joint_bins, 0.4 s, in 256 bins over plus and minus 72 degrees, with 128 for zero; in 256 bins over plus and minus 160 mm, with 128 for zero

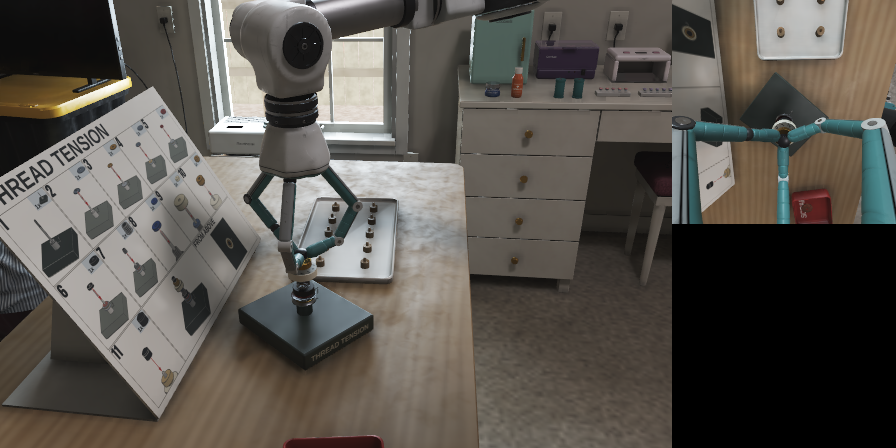R joints 74 25 -83 76 -105 86 70, 570 -43 84, 0 0 -100, -94 33 0, 11, tips 0 -12 166, 10 6 165, -11 5 166. Torso joints 471. Base. Camera 300 582 494, 30 -84 -45, -95 -32 -3

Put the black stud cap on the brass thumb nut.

128 128 128 129 128 128 128 27 128 126 128 130 130 128 125 129 128 128 128 128 128
